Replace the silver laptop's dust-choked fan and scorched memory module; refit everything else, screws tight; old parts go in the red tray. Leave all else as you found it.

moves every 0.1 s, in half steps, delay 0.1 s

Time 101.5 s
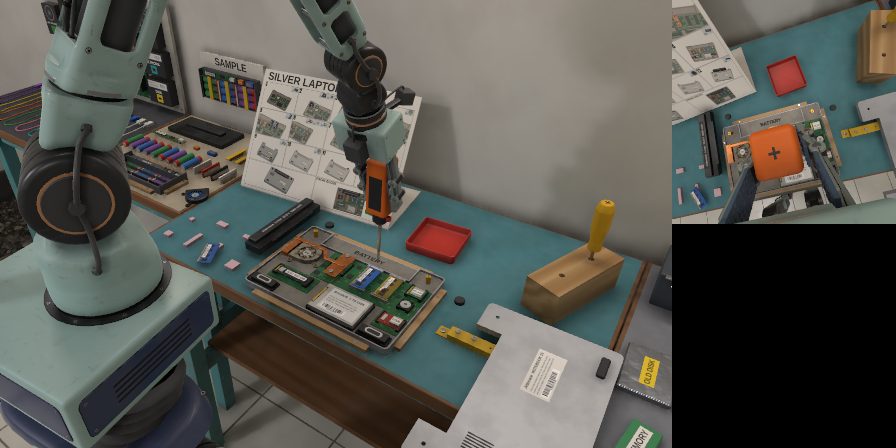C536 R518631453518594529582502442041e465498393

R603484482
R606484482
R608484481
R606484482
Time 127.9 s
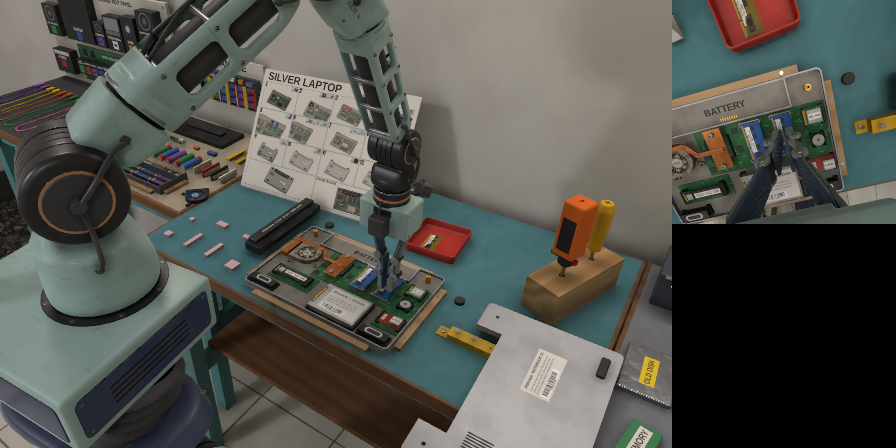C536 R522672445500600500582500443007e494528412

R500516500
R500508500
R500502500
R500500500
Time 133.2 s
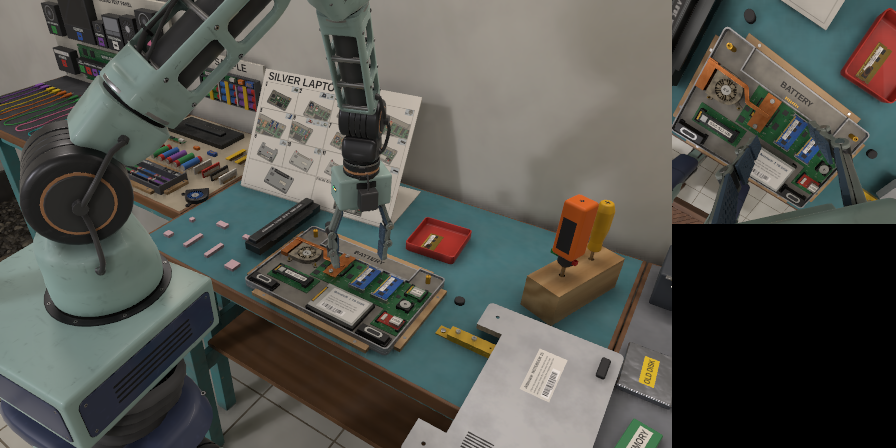C536 R508664455500600499595501531082e491523409

R482500513500462500500
R481500514500462500500
R481500514501464502500
R482502513501464502500
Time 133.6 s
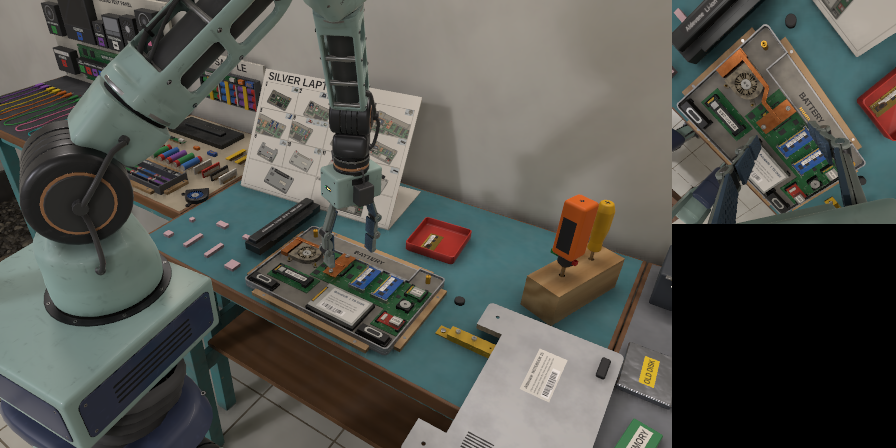C536 R505664458500600499584501554082e491524409

R485504511500464500500
R485504511502466499500
R489504508502470499500
R490506507500478500500
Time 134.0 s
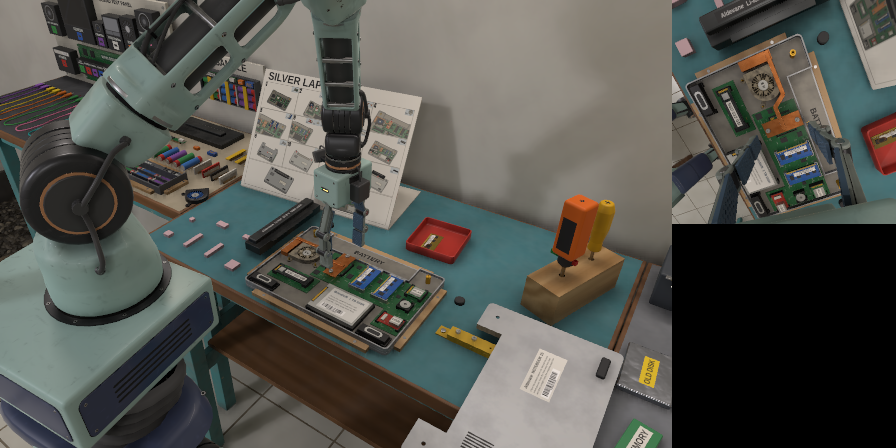C536 R501665460500600500565500576082e492525410

R492508506500486500500
R492516506500494500500
R491522504
R495516504
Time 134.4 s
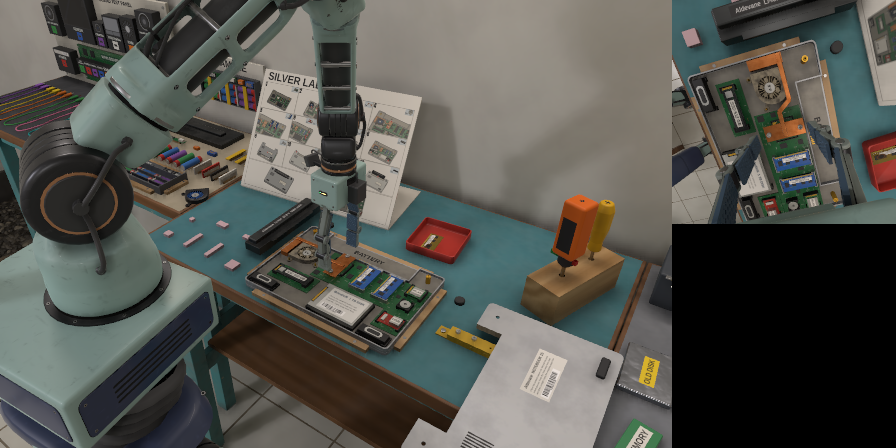C536 R499668462500600499557501582082e492527411

hold
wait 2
R500500500
hold
hold
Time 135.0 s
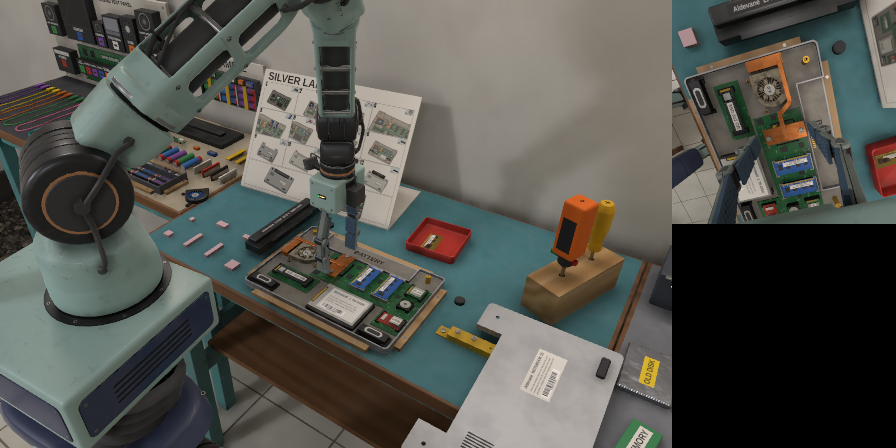C536 R499669462500600499557500582082e492528413

R502510499
R505518496
R503520498501500502500
R502516499
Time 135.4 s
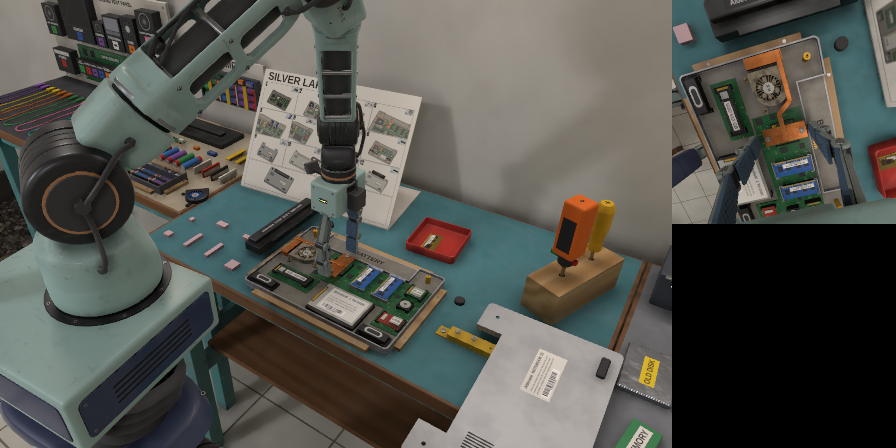C536 R499672461500600499557501582082e493529414

R501508502
hold
R500500500
R499500498500500500460
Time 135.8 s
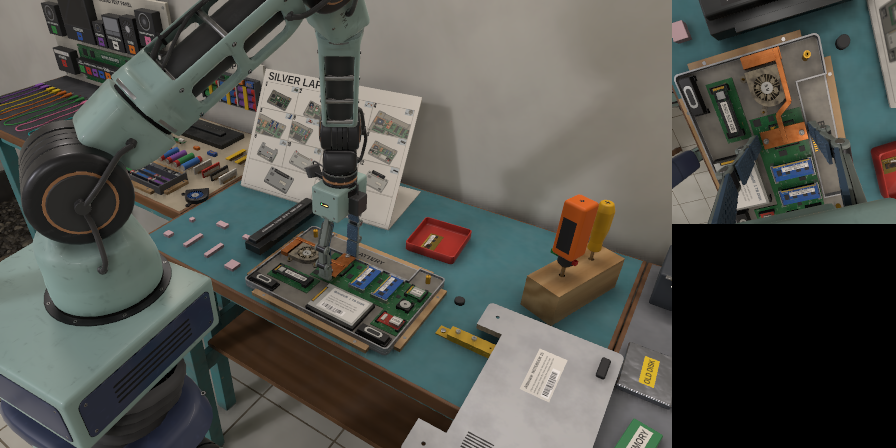C536 R499673462499600500557500582082e494531414

R499500498500500500460
R500500500500500500460
R500500500500500500460
R500500500500500500490
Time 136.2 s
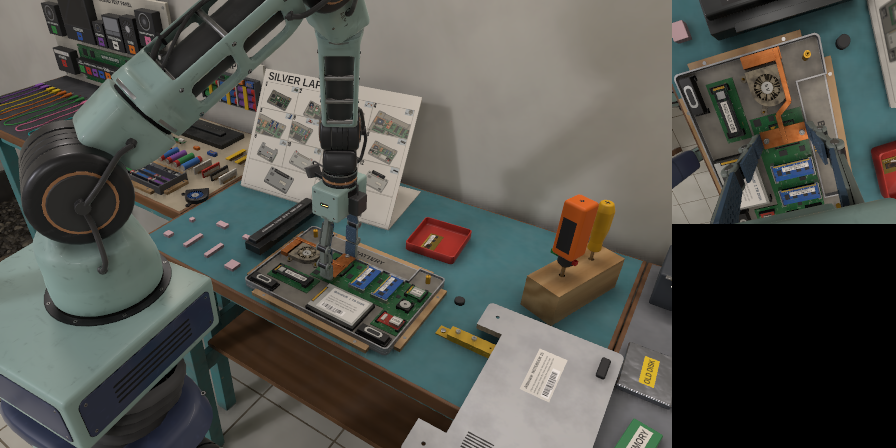C536 R499673462499600500557500582074e494531414

R500500500500500500490
R500500500500500500490
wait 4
R500496500
R500492500
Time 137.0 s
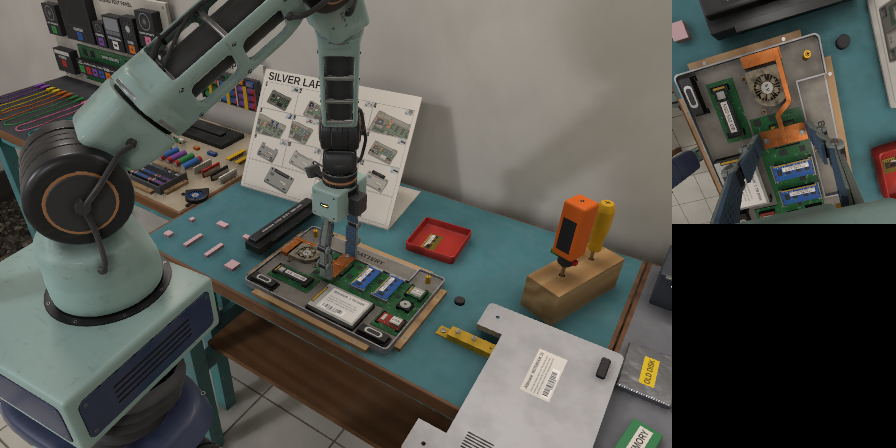C536 R499673462499600500558500582073e494531414

R500492500
R500492500
hold
hold
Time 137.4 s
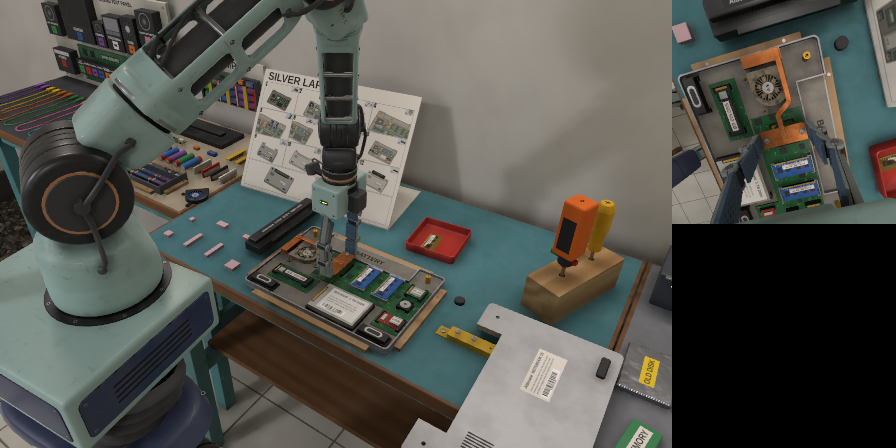C536 R499672462500600500557500582073e494530413

hold
R501480502
R498460501
R483454500
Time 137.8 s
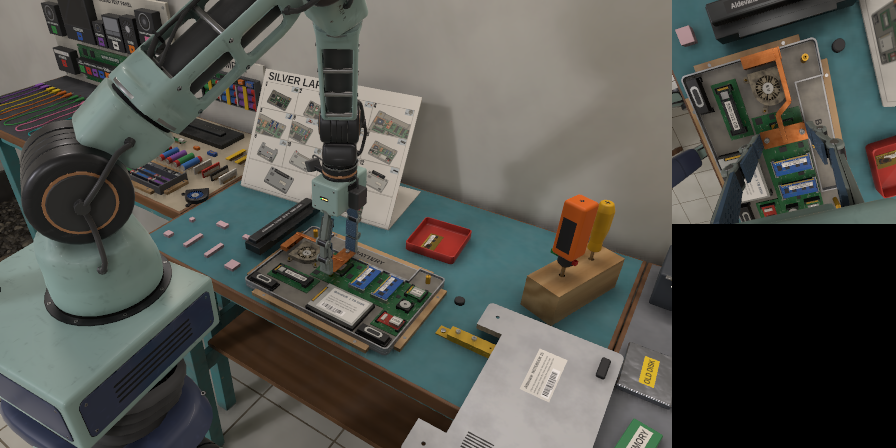C536 R500669462500600500558500582073e493528412

R464460501
R438474503e472472506
R419490504
R409500504
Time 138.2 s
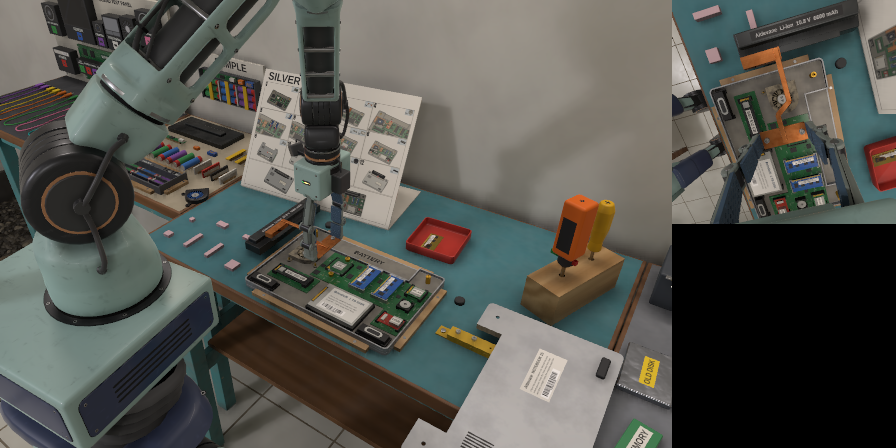C536 R490662462500600500558500582073e488521411

R409500504
R411500503
R412500502500500503500
R411500503
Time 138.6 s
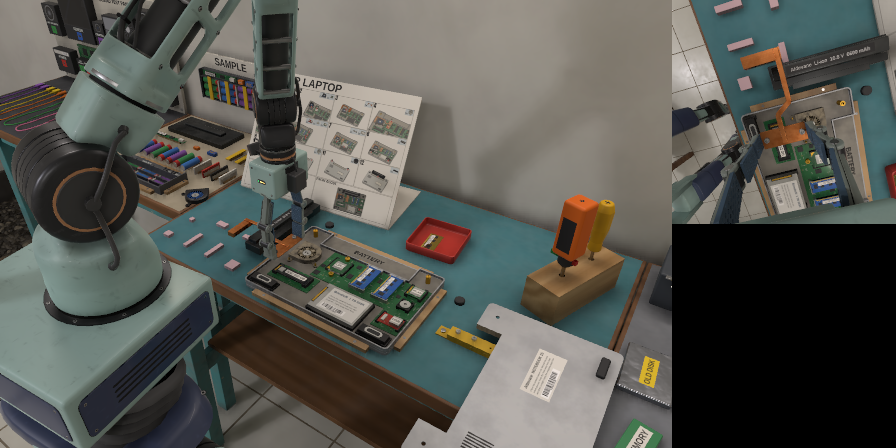C536 R470662463500600500557500582073e478517418

R411498503
R412498505
R418504503
R437520501498498501500
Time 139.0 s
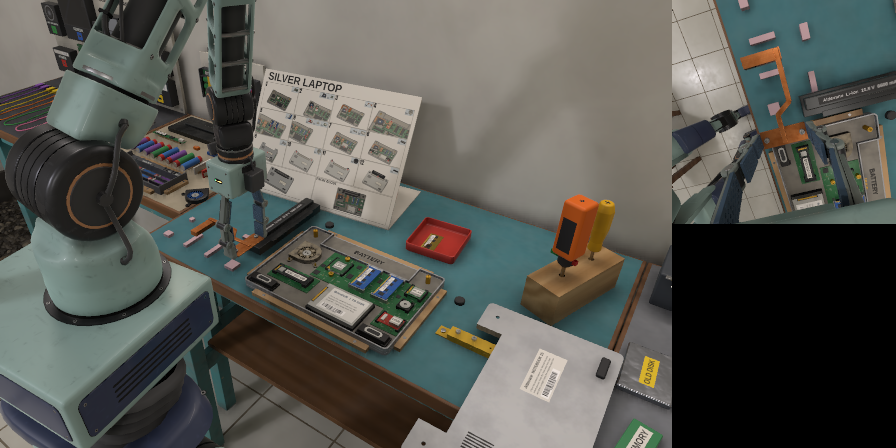C536 R451662464500600501558500582073e466514425

R460538499e478526541
R483552500500500503500e486536545
R497556500e486538545
R500544500e486530535
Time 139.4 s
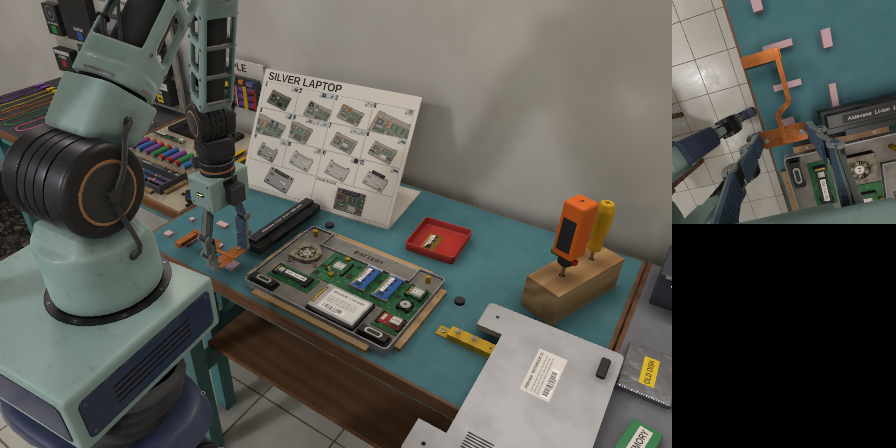C536 R443671464499600499557501582073e460519434

R500526500e485516521
R499512498e493508510
Re497502502
Re500500500
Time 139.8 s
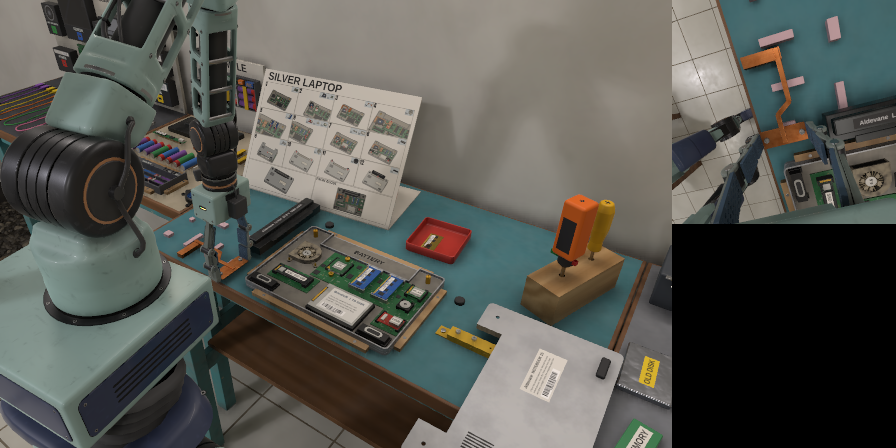C536 R443676464499600500557501582073e457524440

R500500500500500500500e503502500
Re503502500
hold
hold
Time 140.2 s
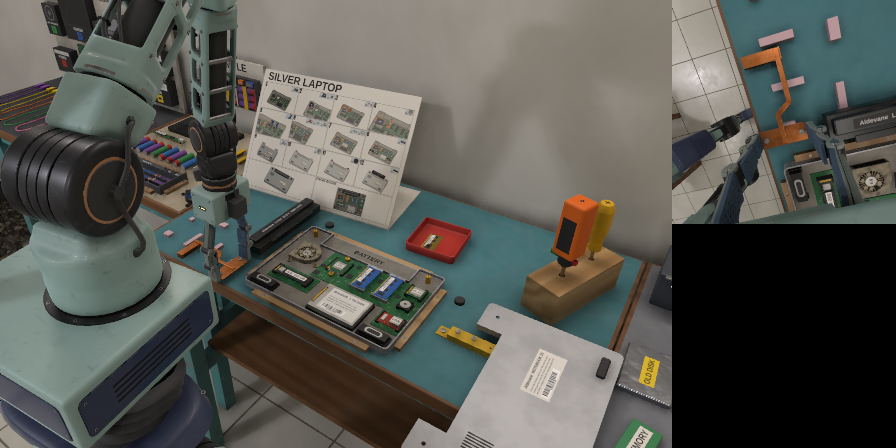C536 R444676464499600500557501582073e457523440

R500502500
R500504500
hold
hold
R500504500500500500510
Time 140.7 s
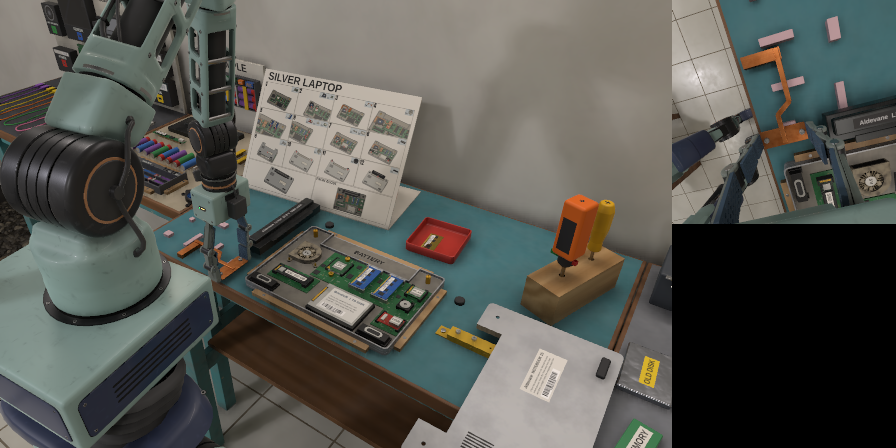C536 R443676464499600500557500582073e456523440

R500504500500500500506
hold
hold
hold
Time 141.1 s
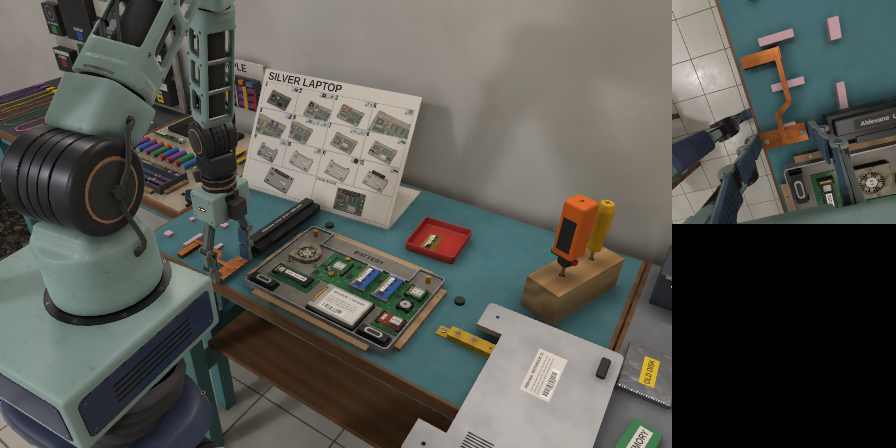C536 R443677464499600500557500582079e456524441

hold
R500482500
R501462502500500500489
R505456504500502500500
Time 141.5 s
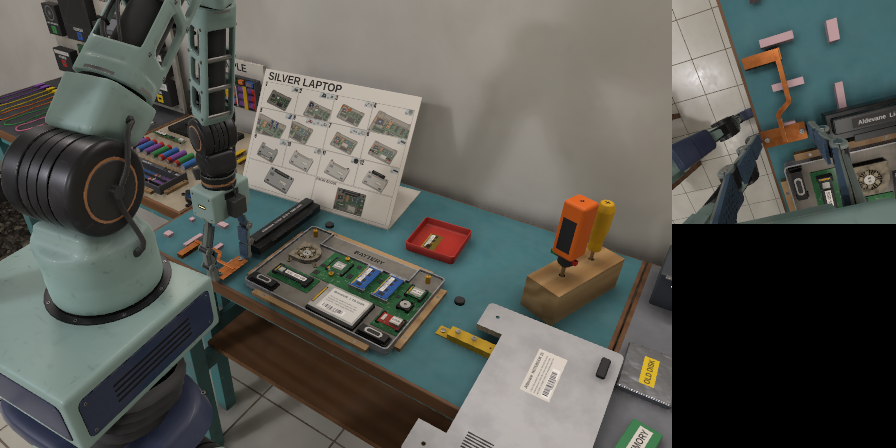C536 R444674464499600500557500582080e457523439

R510464503500506500500
R515478504500516500500
R521490505498528501500
R525498507498534501500
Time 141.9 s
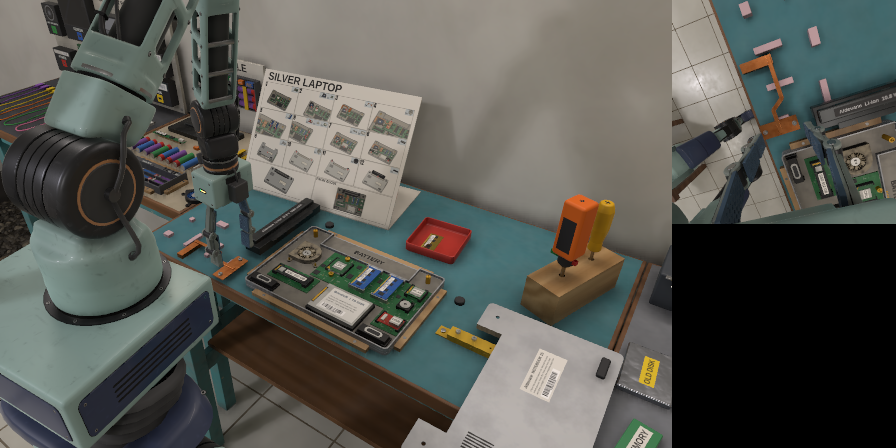C536 R446667465499600501564500577068e460517433

R529500509500536500500
R530500508499536498500
R532500506499536498500
R532500506500536500500
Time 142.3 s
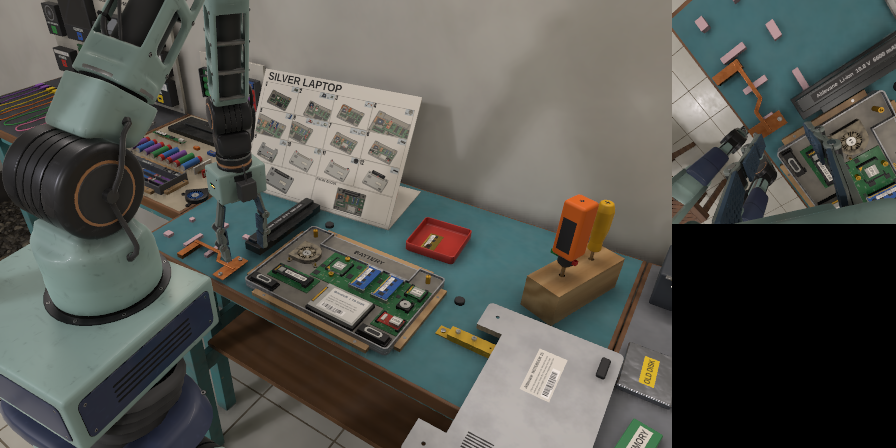C536 R452667466499600500583501556068e462518432

R530500508500536500500
R530500508500536500500
R533500508499536498500
R533500508499536498500e512504496
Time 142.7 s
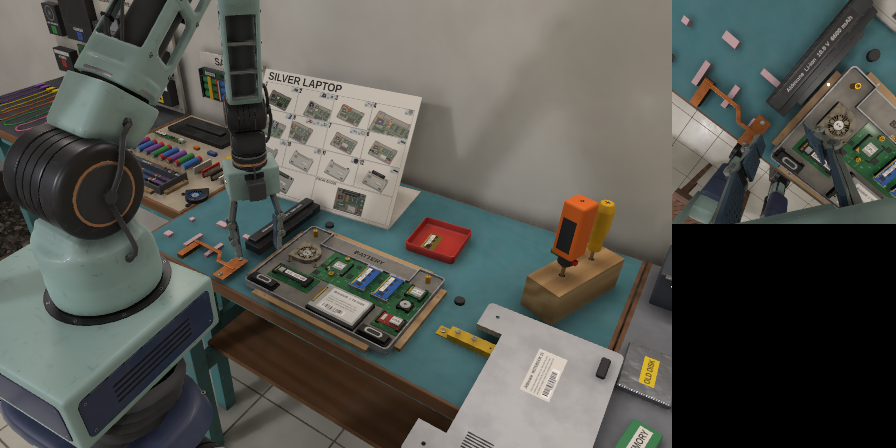C536 R459667468499600500595501532068e464518431

R530500508500534500500
R530500508502534499500
R530500508500536500500
R530500508500536500500
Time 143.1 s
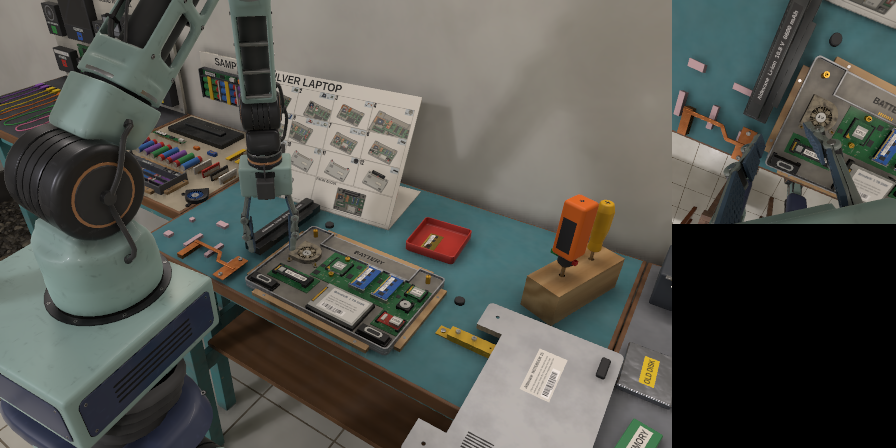C536 R465667469499600500600501509068e467519431

R532500506499534498500
R532500506499536498500
R530500508500536500500
R530500508500536500500
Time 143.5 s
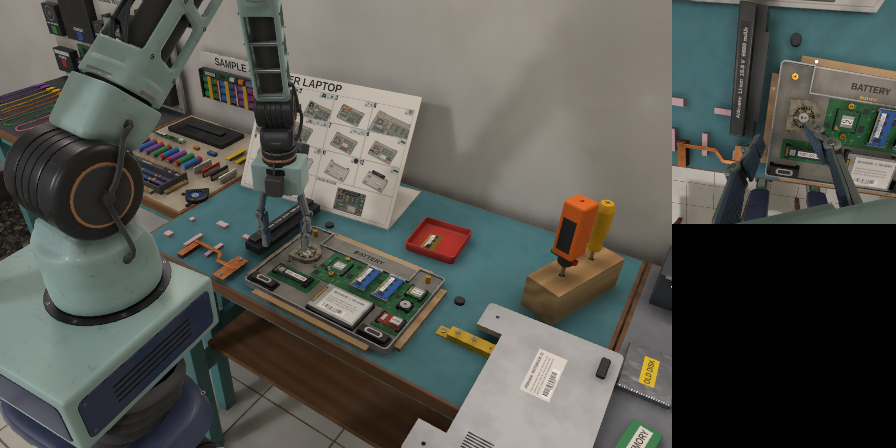C536 R472667471500600500598500478068e468520431

R532500506500536500500
R529502506499534498500
R526502506500532497500
R516502505502526499500
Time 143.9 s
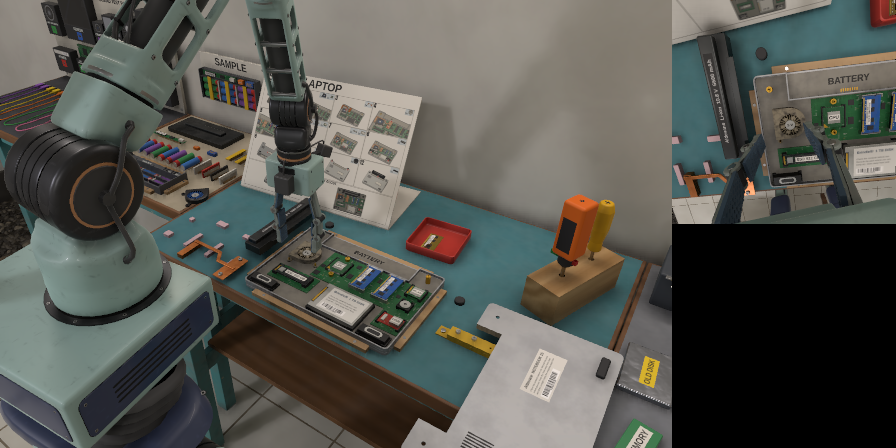C536 R478667472500600500590500456068e469521431

R512504503500520500500
R511510502500510500500
R508516501
R506512501
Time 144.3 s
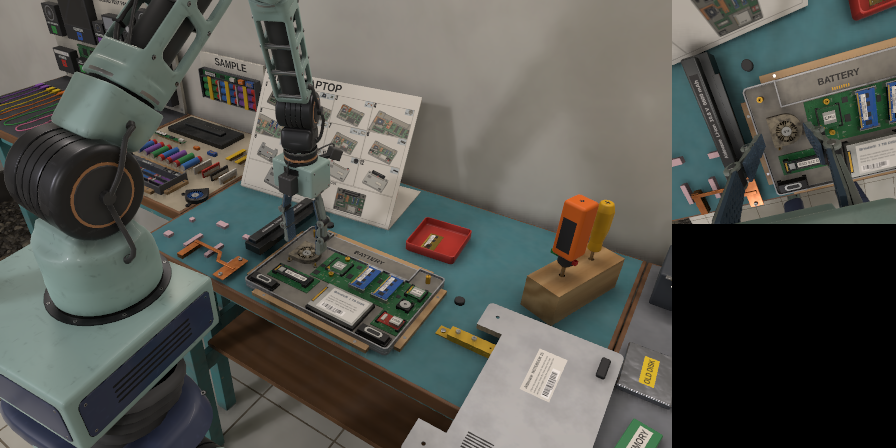C536 R481668473500600500582500443068e470523432

hold
hold
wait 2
R502508499
R502516499
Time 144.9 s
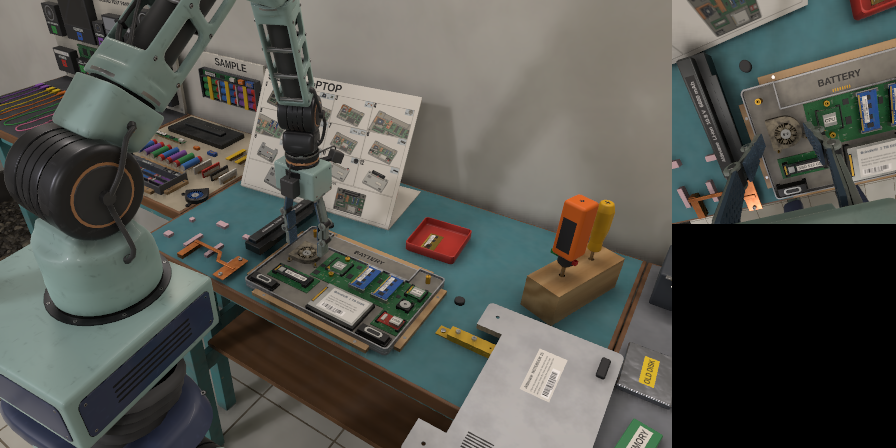C536 R482670474500600500582500443068e470524433

R502518499
R503516500
hold
R500502500
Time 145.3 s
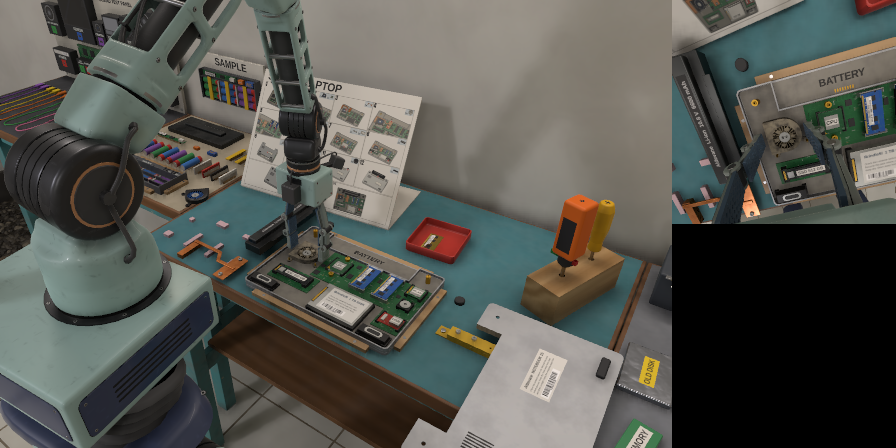C536 R482673473500600500582500443069e471526434

R500500500499502498484
hold
R498500501498500501500
hold
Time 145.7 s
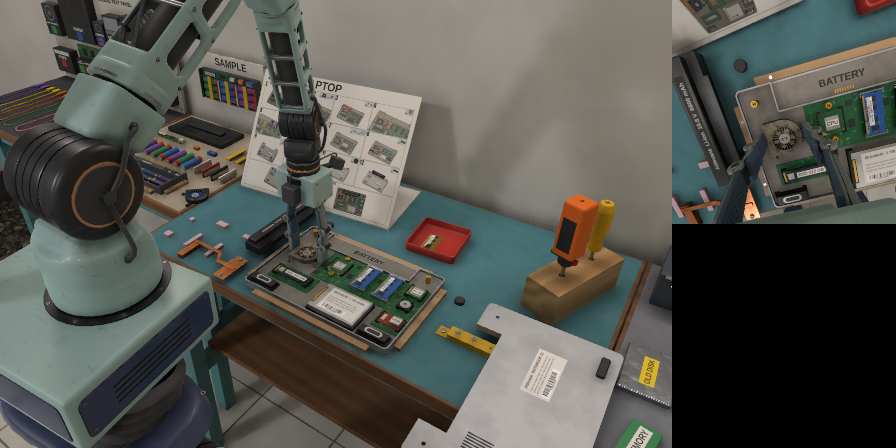C536 R483673474501600500582499442057e471526435

hold
hold
R500486500
R502470499
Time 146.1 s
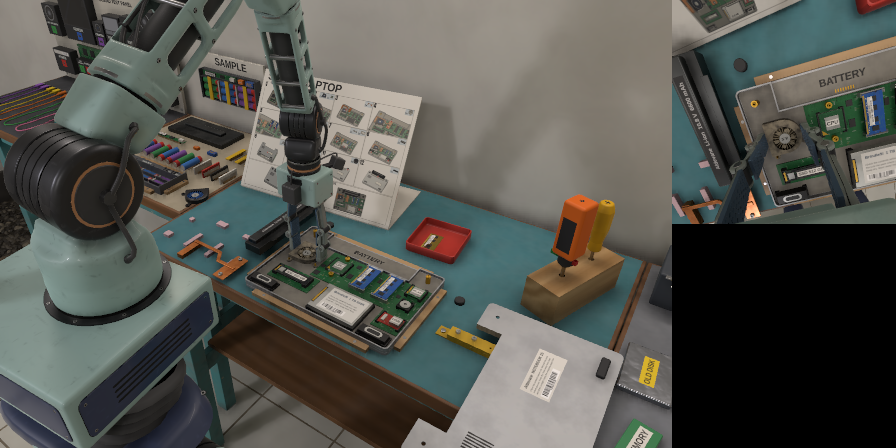C536 R482673473500600499582500442057e471527435

R516462495
R533464491
R564478486500498500500
R588494478
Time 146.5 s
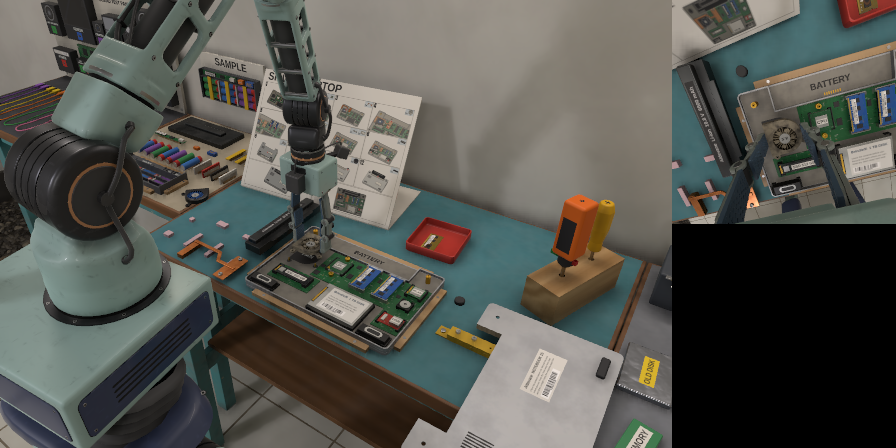C536 R486666472500600499582500442057e472522430

R599500473501498502500
R602500473
R602498478502498499500
R603500485499496498500
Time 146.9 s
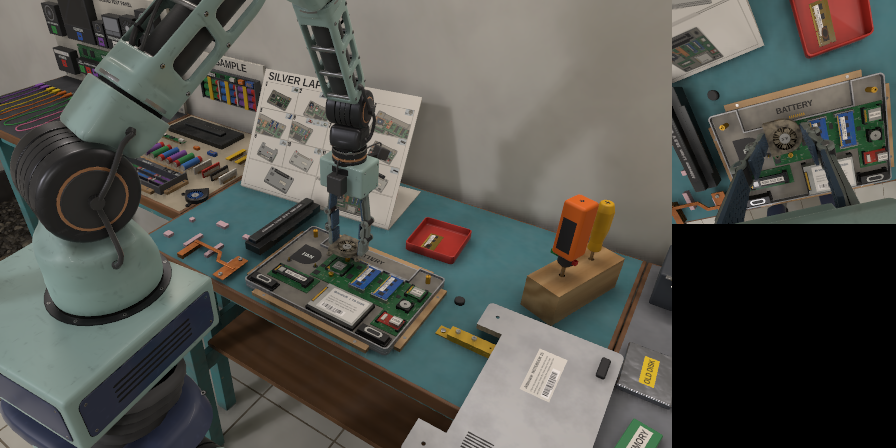C536 R506665467499600500583501444057e483525422

R605500498499496498500
R603502512
R596502529500498497500e540556498
R590500549500496497500e534566510
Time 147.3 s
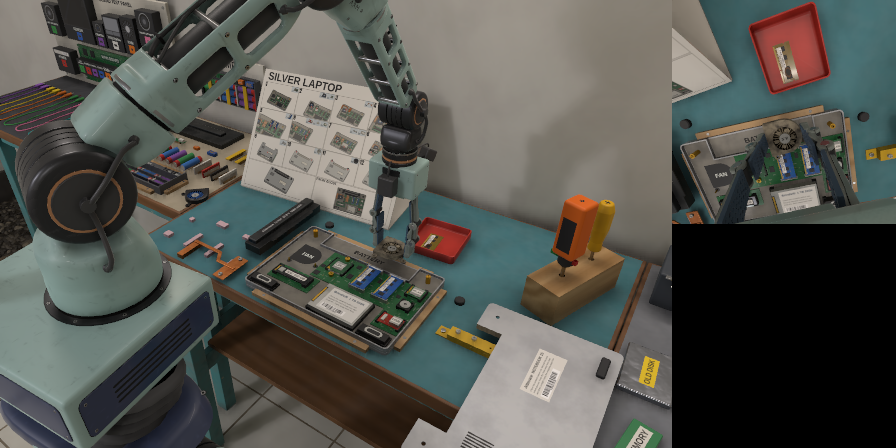C536 R529665467499600499584500446057e493533418

R580500566e523574528
R570502575502498499500
R561502577500496497500
R555502569
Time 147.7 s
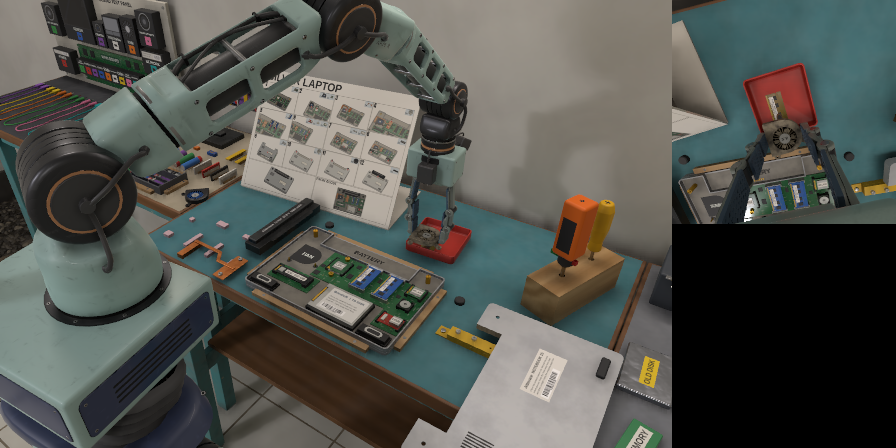C536 R547665479499600499585500447057e499550423

R539504551
R524508530
R512504513
R505500504
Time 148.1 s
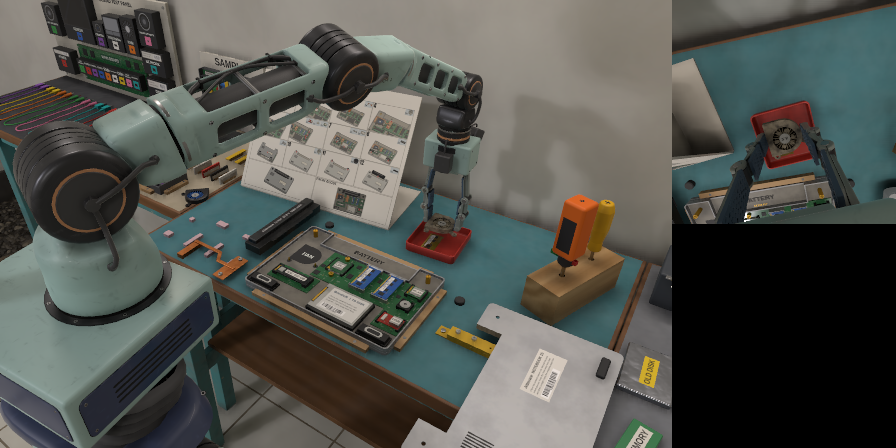C536 R555666490499600498586500448057e499568431

hold
hold
hold
R500512500501498502500
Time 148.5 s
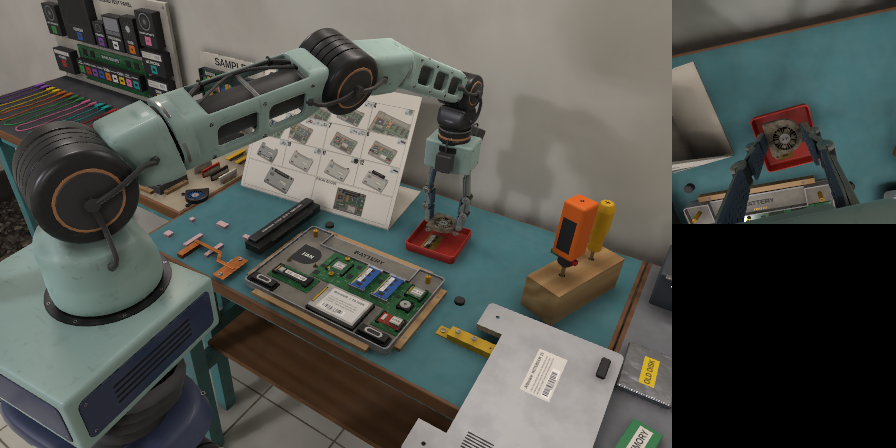C536 R555666491500600499586499448057e499569431

R500524500
R499534498
R502532499
R500526500
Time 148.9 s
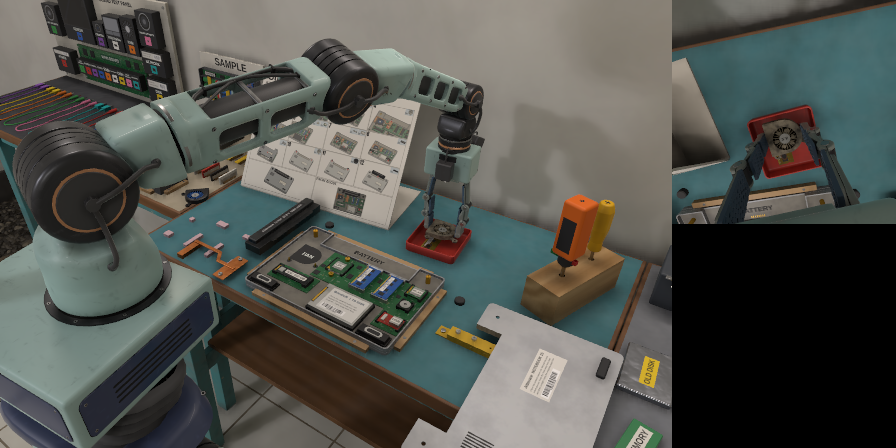C536 R555672491499600499586500449057e499572431

R500518500
hold
hold
R500508500500500500500
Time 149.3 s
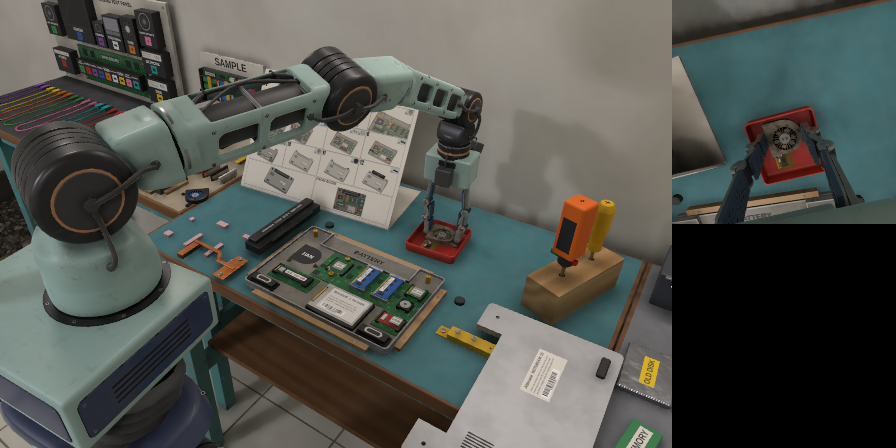C536 R556674491500600500586500449057e499575431

R500506500500500500510
R500502500500500500507
R500500500
hold
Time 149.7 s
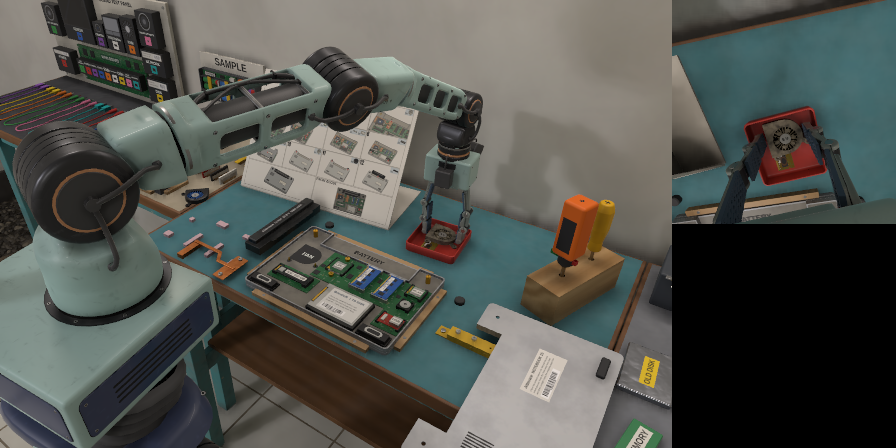C536 R556674491499600500586501449064e499575431

hold
hold
R500478500
R497458500500500500508
